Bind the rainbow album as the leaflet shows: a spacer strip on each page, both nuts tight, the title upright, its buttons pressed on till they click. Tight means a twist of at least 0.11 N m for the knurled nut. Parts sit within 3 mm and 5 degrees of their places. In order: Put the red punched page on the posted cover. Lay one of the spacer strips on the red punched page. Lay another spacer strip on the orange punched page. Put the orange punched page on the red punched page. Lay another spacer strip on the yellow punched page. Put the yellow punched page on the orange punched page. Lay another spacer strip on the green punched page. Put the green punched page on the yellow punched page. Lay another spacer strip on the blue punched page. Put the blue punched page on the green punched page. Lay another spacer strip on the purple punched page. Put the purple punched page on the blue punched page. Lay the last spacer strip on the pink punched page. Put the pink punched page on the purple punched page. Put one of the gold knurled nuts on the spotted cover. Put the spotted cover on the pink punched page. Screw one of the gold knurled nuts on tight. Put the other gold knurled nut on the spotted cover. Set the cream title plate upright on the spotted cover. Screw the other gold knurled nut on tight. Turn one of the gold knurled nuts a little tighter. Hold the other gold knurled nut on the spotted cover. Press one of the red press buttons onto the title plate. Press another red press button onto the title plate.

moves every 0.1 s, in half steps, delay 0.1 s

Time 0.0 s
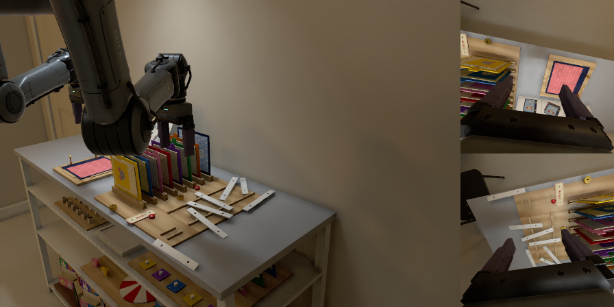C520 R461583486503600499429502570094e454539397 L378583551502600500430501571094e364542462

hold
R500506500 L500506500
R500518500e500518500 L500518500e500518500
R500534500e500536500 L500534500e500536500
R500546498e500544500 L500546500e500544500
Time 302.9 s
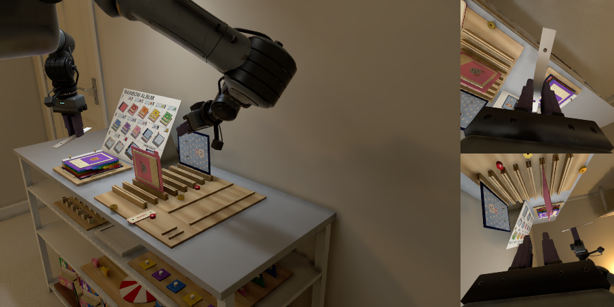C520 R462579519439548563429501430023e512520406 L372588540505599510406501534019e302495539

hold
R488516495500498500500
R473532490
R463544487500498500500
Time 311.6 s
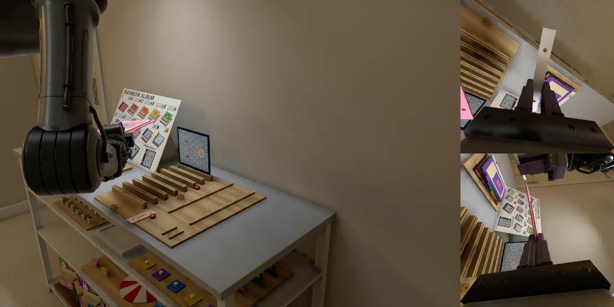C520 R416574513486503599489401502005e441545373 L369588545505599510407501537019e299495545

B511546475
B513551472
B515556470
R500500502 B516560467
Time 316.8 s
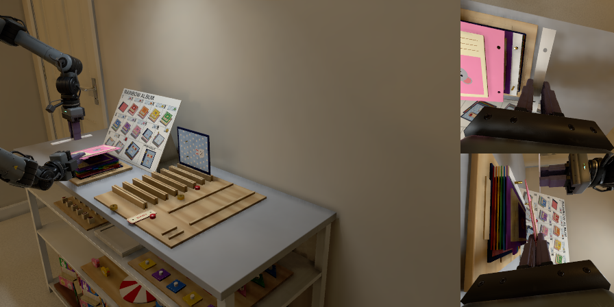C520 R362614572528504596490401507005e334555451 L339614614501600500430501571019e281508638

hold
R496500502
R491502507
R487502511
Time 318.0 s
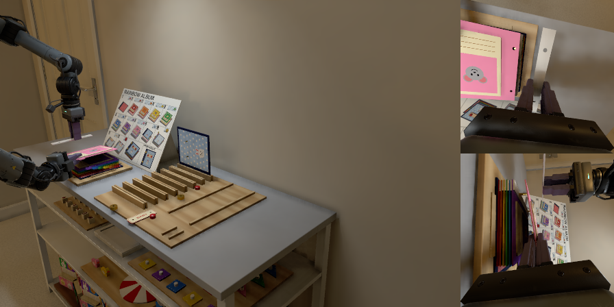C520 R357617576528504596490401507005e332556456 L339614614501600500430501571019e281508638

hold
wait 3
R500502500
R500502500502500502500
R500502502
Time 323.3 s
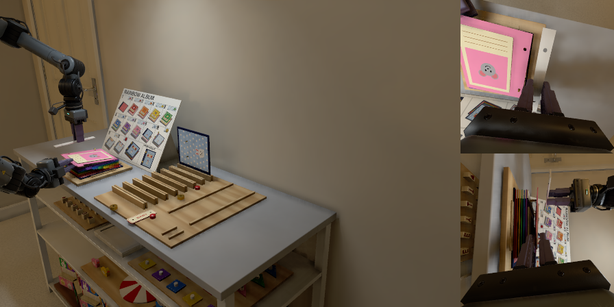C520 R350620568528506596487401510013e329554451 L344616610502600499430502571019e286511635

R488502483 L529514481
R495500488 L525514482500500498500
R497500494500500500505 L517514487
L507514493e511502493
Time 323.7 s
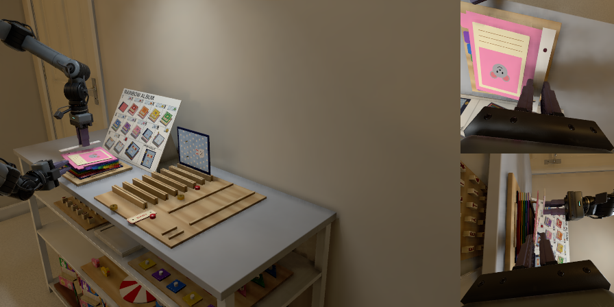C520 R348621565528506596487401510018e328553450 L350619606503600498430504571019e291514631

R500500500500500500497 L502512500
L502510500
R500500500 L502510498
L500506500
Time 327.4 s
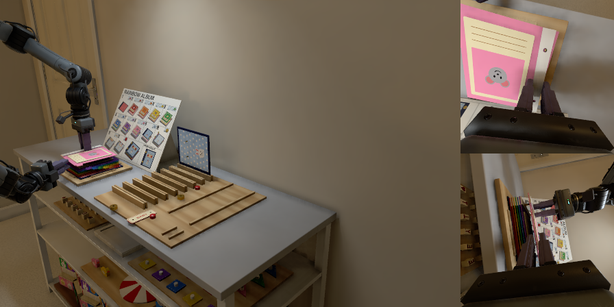C520 R347620568533498594498400499012e325554456 L351623605503600498430504571019e293514630

hold
hold
R498500498500500500503
R500500498500500500496
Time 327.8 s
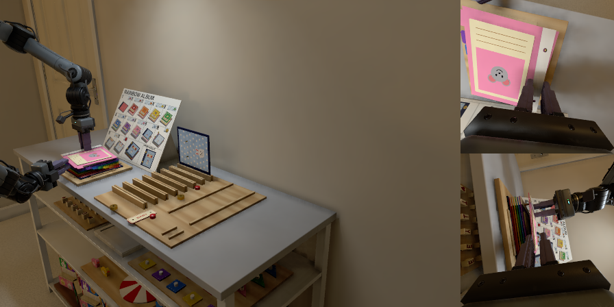C520 R347620568533498594498400499015e325554456 L351623605503600498430504571019e293514630

hold
R500500500
hold
L500502500
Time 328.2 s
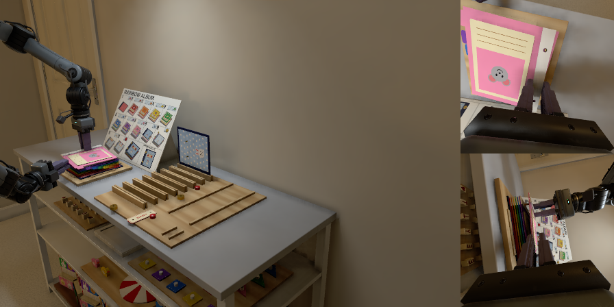C520 R347620567533498594498400499011e325554456 L351623605503600498430504571019e293514630

hold
hold
L500502500
hold
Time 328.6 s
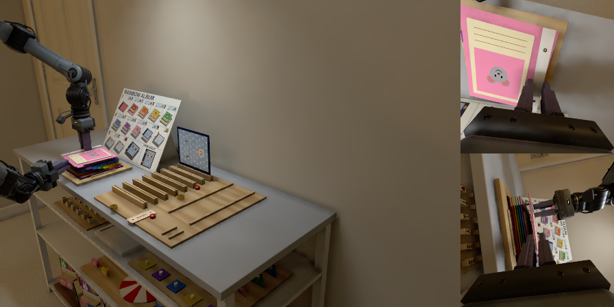C520 R347620567533498594498400499011e325554456 L351623605503600498430504571019e293514630

hold
hold
hold
hold
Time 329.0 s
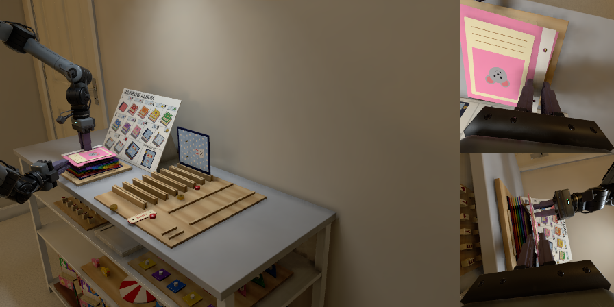C520 R347620567533498594498400499011e325554456 L351623606503600498430504571019e293514630

hold
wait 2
R500502502502500502500
R502504504
R503504506502500502500
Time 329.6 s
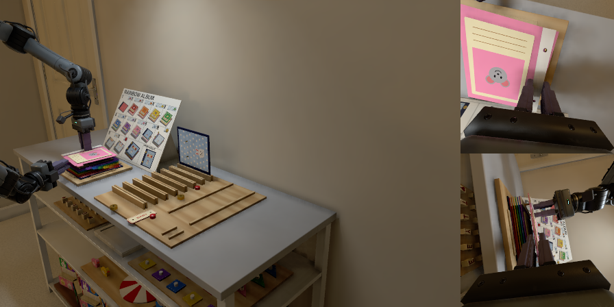C520 R347620568533498594499400498011e325555457 L351623606503600498430504571019e293514630

R504504506
R504506506502500502500
R507504507
R507502507
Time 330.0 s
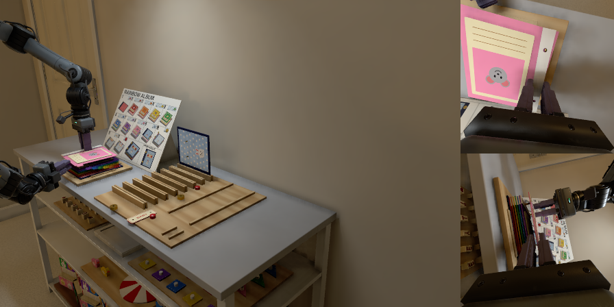C520 R349621569533496594500400496011e326556459 L351623606503600498430504571019e293514630

R509500507
R509498507
R509498507
R507500507
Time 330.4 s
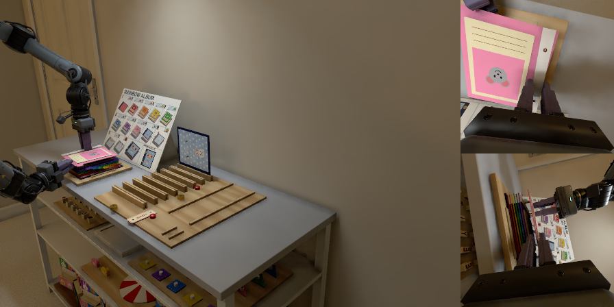C520 R350621571533496594500400496011e327556460 L351623606503600498430504571019e293514630

R507500509
R507500507
R507500507
R507500507
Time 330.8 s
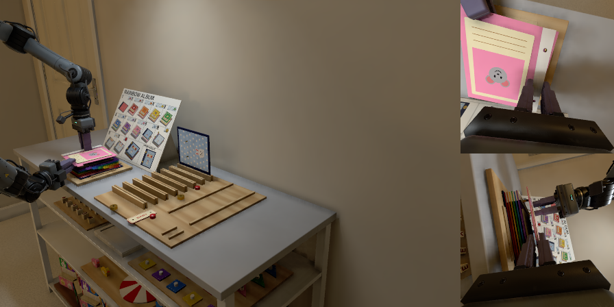C520 R352621573533496594500400496011e328556462 L351623606503600498430504571019e293514630

R509498507
R509498507
R509500507
R507500507
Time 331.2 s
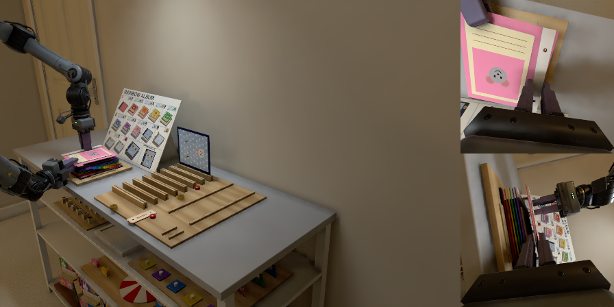C520 R354621574533496594500400496011e328557463 L351623606503600498430504571019e293514630

R506500505
R504500506
R504500504
R500500500 L500500500
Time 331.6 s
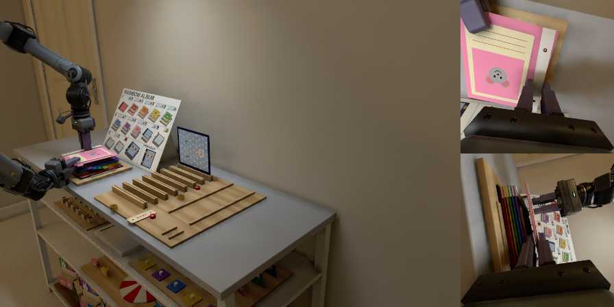C520 R355621575533497594500400496011e329557464 L351623606503600498430503571019e293514630

R498500498
hold
hold
hold
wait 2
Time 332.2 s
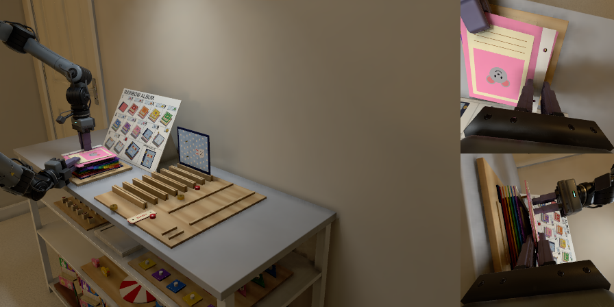C520 R355621575533496594500400496011e329557464 L351623606503600498430504571019e293514630

hold
hold
hold
hold
hold
R500500500500500500489
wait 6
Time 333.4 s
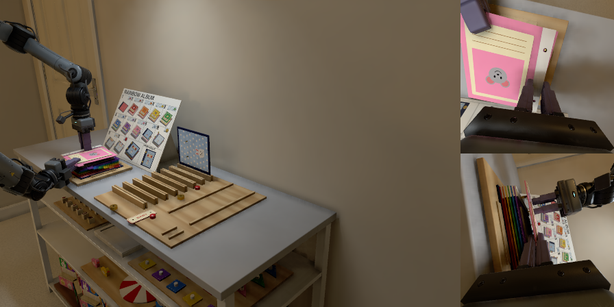C520 R355621575533496594500400496005e329557464 L351623606503600498430504571019e293514630

hold
hold
hold
R498500502
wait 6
L500494500
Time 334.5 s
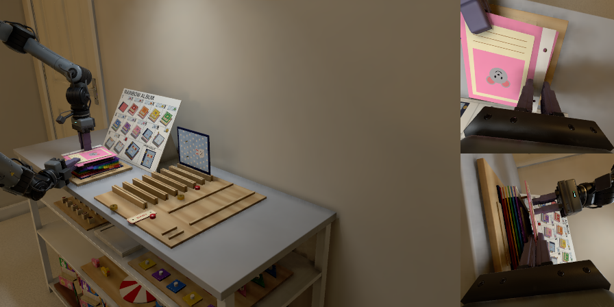C520 R355621576533497594500400496005e329557464 L351623606503600498430503571019e293514630

L500486502
L498482504
L495480506
R500498500 L485482511
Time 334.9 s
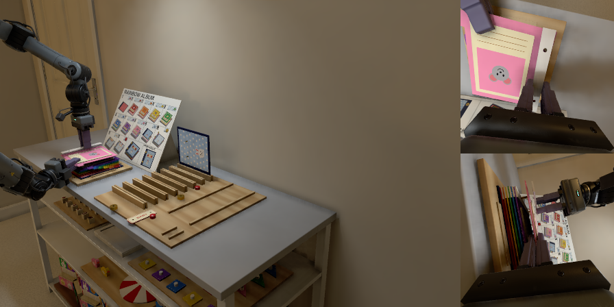C520 R355621576533497594500400496005e329557464 L351619606503600498430504571019e291513632

R500494500 L475484516500500502500
R500494500498500498500 L468484521
R500494498496498496500 L464486523502500502500
R500492500496498496500 L466488523
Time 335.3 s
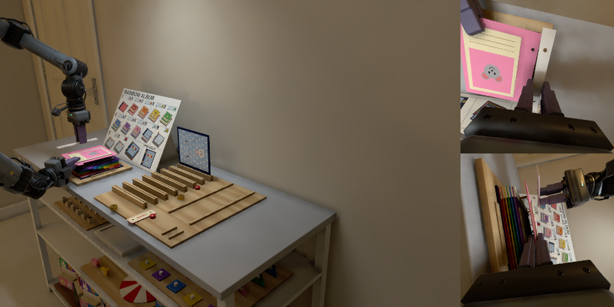C520 R355619576532498595499400498005e329557462 L344616611502600499430502571019e285510636

R504490500496496494500 L470490521
R504492500494496495500 L479494516
R502492500494496495500 L489496509
R502492500495496492500 L494498503502500502500
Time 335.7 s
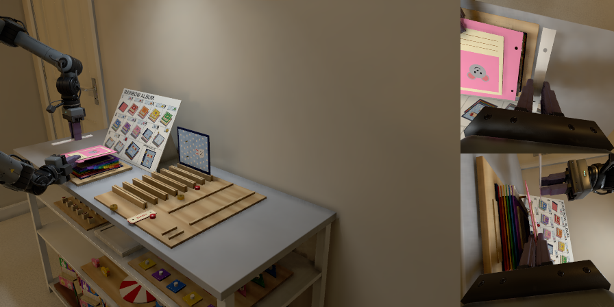C520 R355618576529501596495400503005e329556458 L339614614502600499430502571019e280509638

R502494500495498492500 Le504494502
R502496500496498496500
R500496500496498498500
hold
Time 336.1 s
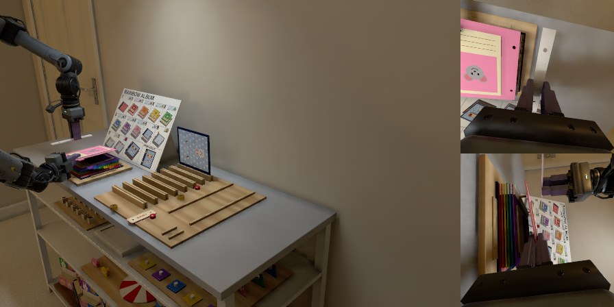C520 R355617576528503596491401506005e330556456 L339614614501600500430501571019e280508638

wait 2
R502500500500500498500
R504500502
R504500502
hold
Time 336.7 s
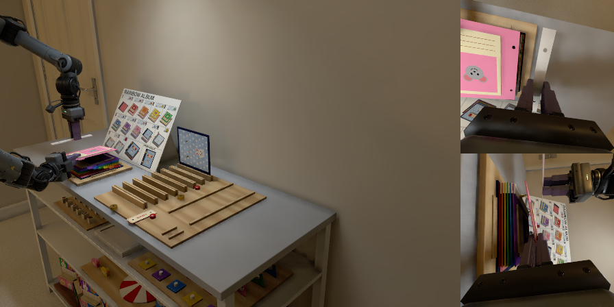C520 R356617576528504596490401507005e331556456 L339614614501600500430501571019e281508638

R502500500
R502502500502500498500
hold
R500500502500500500500
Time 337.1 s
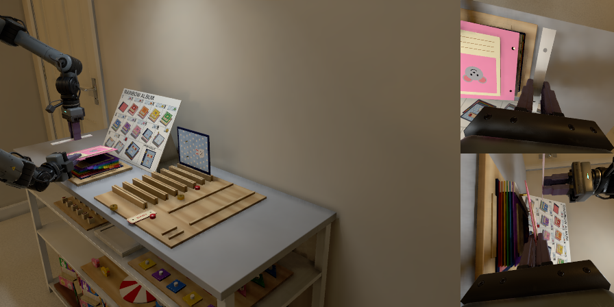C520 R356617576528503596489401506005e331556457 L339614614501600500430501571019e281508638

hold
hold
hold
R500500498
R498500498
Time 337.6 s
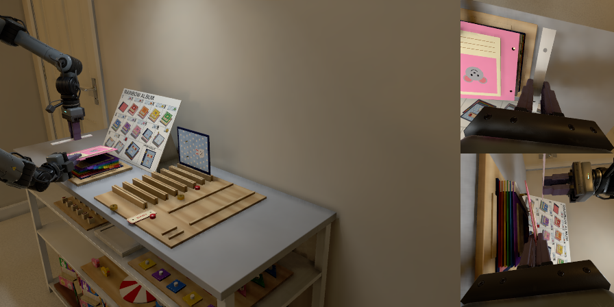C520 R356617576528503596490401506005e331556456 L339614614501600500430501571019e281508638

hold
R498502500500500502500
R500504500
R500506498
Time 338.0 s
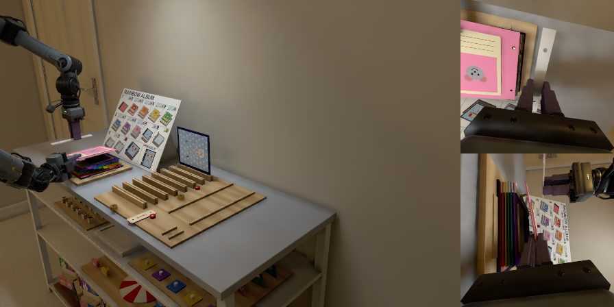C520 R356617576528503596490401506005e331556456 L339614614501600500430501571019e281508638

R500506500
R500506500
R500506500
hold
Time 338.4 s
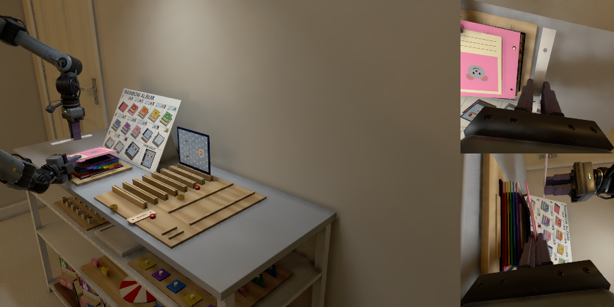C520 R356619576528503596490401506005e331556457 L339614614501600500430501571019e281508638

hold
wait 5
R502502500
R502504500
R502504500
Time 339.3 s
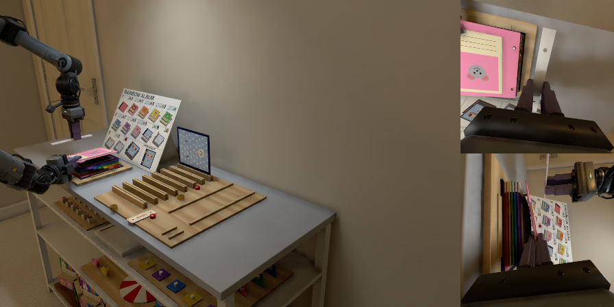C520 R356619576527503596490401506005e331556458 L339614614501600500430501571019e281508638

R500504500
R500506500
R500506500
R502506500498500498500
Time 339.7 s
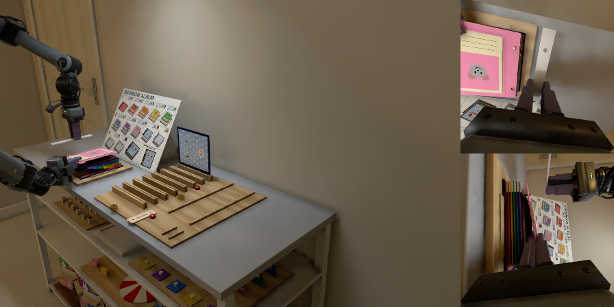C520 R356620576528502596490401505005e332557459 L339614614501600500430501571019e281508638

R500502500496500496500
R500500502494500497500
R500500500494502497500
R500498500496502496500
